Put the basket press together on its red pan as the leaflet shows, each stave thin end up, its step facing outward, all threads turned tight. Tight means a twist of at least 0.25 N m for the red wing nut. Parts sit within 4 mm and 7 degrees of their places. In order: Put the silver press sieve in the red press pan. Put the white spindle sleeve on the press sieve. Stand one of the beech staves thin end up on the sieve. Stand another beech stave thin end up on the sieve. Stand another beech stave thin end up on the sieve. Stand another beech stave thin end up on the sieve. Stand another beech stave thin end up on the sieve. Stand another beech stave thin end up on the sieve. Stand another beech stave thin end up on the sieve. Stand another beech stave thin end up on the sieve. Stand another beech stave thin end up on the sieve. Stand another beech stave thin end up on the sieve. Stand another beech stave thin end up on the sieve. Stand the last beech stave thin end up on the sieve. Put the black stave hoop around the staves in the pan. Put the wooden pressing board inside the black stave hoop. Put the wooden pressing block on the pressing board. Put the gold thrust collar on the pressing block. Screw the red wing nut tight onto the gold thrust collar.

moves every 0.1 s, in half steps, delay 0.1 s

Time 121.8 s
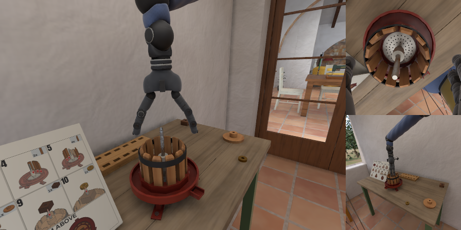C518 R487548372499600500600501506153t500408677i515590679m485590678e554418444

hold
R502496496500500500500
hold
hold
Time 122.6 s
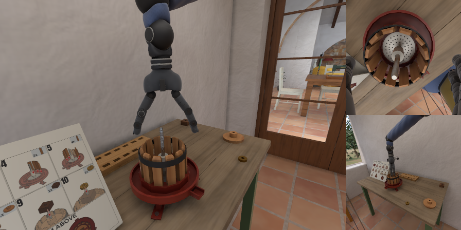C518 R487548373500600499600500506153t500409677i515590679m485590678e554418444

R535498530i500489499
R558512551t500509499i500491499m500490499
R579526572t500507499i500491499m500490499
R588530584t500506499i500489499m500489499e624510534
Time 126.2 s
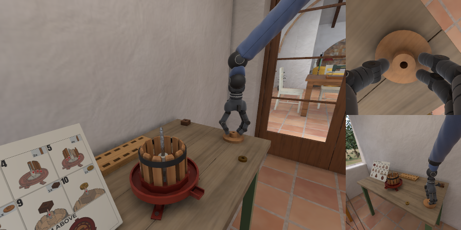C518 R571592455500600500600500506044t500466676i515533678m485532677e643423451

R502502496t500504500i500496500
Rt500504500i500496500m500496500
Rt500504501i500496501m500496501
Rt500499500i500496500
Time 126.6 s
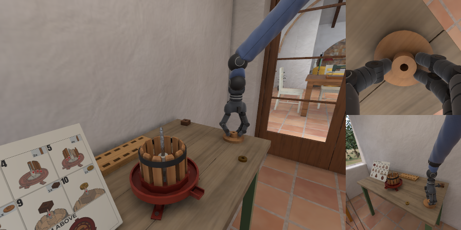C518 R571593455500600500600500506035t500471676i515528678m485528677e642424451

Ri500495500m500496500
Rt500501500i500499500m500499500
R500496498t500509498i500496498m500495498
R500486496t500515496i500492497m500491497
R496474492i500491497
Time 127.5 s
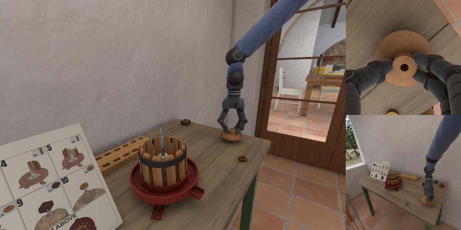C518 R565585450500600500600500506029t500473676i515524677m485525678e643423451

R413434428t500517494i500487496m500486496
R413434426
R413434426
R415434426
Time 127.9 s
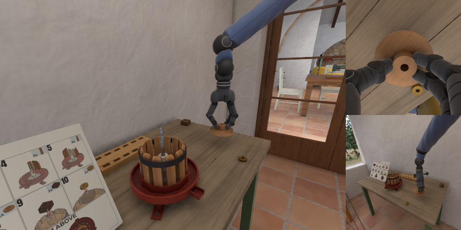C518 R547572435500600500600500506029t500473676i515524678m485525678e635423453

R415434426
R413434428
R413436428e414496508
R415436426e410490506
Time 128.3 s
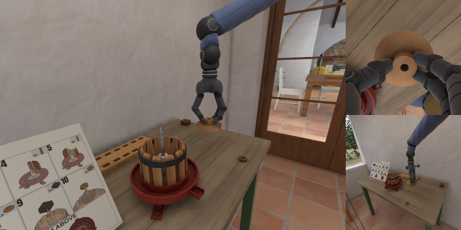C518 R529559420500600500600500506029t500473676i515524678m485525678e620424455

R415436428500500500500e410492502
R419438430e412488500
R427442437e412478496
R431446441e418480494
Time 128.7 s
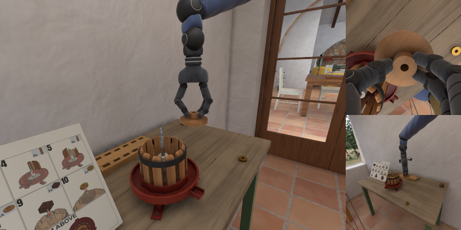C518 R511546405499600500600501506029t500473676i515524678m485525678e600422455

R435448443e419484490
R433448441e419482488
R442454449e429482487
R456466460
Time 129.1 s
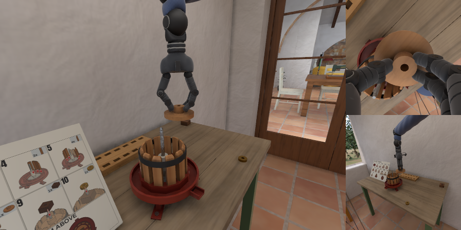C518 R496535394499600500600501506029t500473676i515524678m485525678e581417453

R475478475
hold
hold
hold
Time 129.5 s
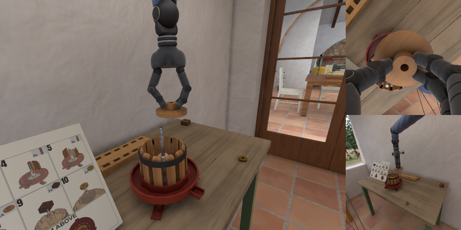C518 R492532390500600500600500506029t500473676i515524678m485525678e573415451

hold
hold
R502496498
hold
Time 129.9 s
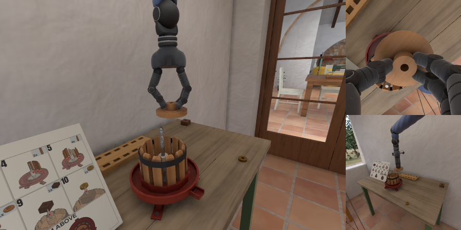C518 R492532390500600500600500506029t500473676i515524678m485525678e573415451

hold
R500496494
R493496476
R486496455
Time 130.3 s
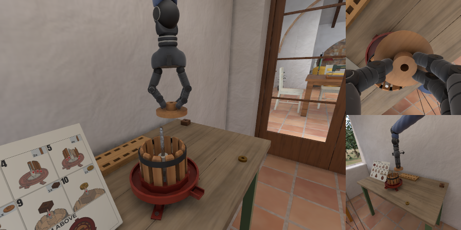C518 R492532389500600500600500506029t500473676i515524678m485525678e573415451

R475498429
R468498413500500498500
R470506419
R479514439500500498500
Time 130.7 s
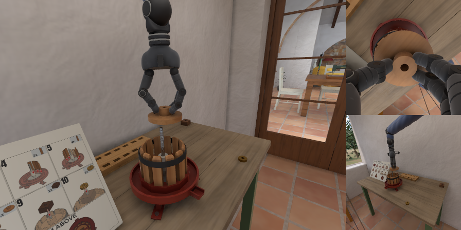C518 R486532375500600500600500506029t500473676i515524678m485525678e560416447

R492518466
R499520488
R504524500
R502530500e486474495
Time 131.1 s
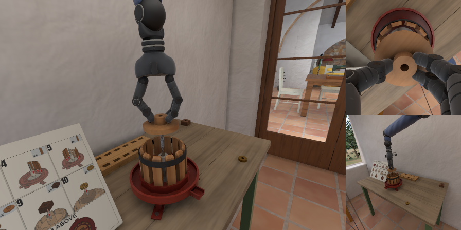C518 R484537369501600500600499506029t500473676i515524678m485525678e552419443

R500548498
R500566496
R502580496
R500572500
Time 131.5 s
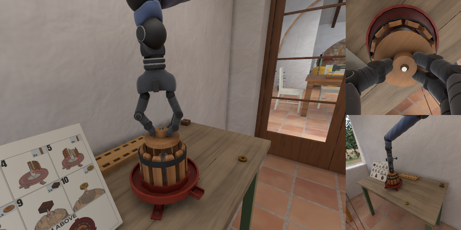C518 R484550369502600500600498506029t500473676i515524678m485525678e548420441

R502554500
R502534496
R502514496e498506498
hold
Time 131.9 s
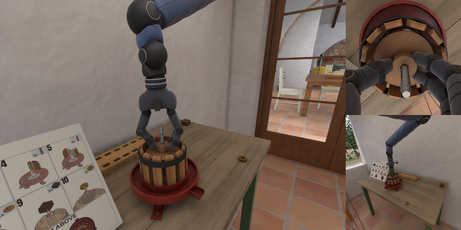C518 R484561369502600500600498506028t500473676i515524678m485525678e546427440

hold
hold
R502498498t500513496i500491497m500489497
Rt500504499i500497499m500496499
Rt500499500i500501500m500501500
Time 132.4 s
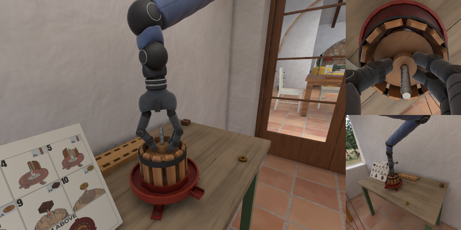C518 R483561369501600500600499506029t500473676i515524678m485525678e546427440

R502492498t500498500i500502500m500502500
R502474498t500497500i500503500m500503500
R502454502t500496500i500504500m500504500
R505442522500504500500t500489500i500513500m500512500
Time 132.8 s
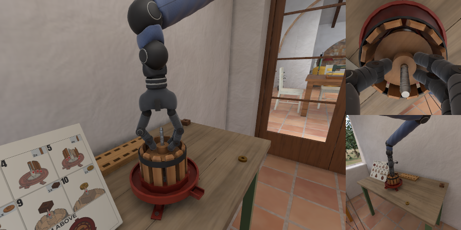C518 R484559369501600500600499506034t500470677i515526678m485528678e547426440

R512444548500506500500t500488500i500514500m500513500
R518472583500510500500
R523506611500514500500e581494530
R526528627502518500500i500502500
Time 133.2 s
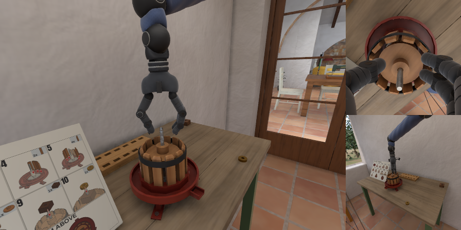C518 R485550379500600500600500502059t500459677i515539678m485540678e557421445

R526532627502518500500
R526534625500516500500
R526534625500516500500e569508517
R528534627502518502500e561504513
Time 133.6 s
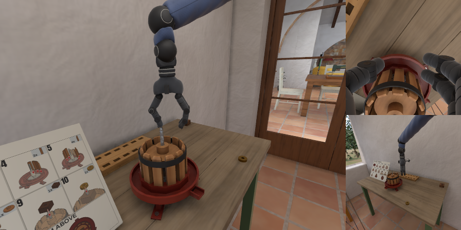C518 R490557407501600499599499489062t500457677i515541678m485542678e575422451

R526532627502518502500
R526532627502516500500
R526534627502516500500
R526532627502516502500e522512503
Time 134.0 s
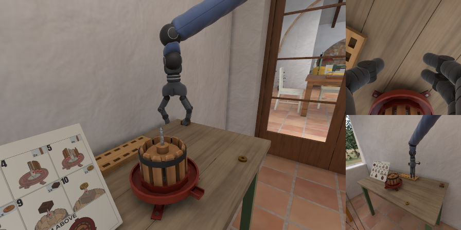C518 R496565434501600499597499477062t500457677i515541678m485542678e586424453

R526534627502518502500e516512501
R524532627504518502500e504516500
R526532627504516502500e500518498
R528532627502516502500e490520496
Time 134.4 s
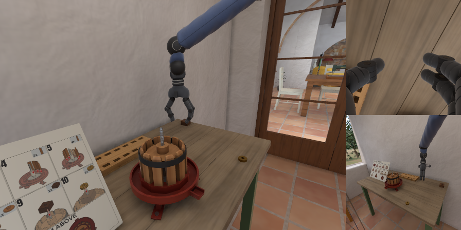C518 R501573462501600499593499464062t500457677i515541678m485542678e590426454

R526532627502516502500e474526495
R526534625502516500500
R523532623504516502500
R523530617504516502500
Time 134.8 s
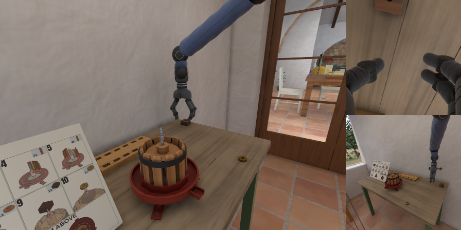C518 R506581490501600498589499454062t500457677i515541678m485542678e586430453

R519526603504514502500
R513520571504510500500
R508514538502506500500
R503506512
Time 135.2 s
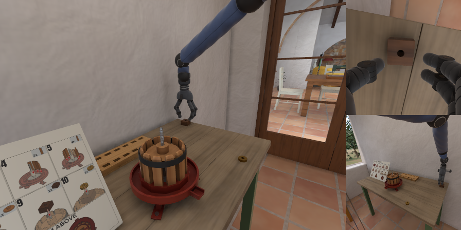C518 R510587513500600499583499445062t500457677i515541678m485542678e578438450

hold
hold
hold
R502514496502500500500t500504500i500496500m500495500
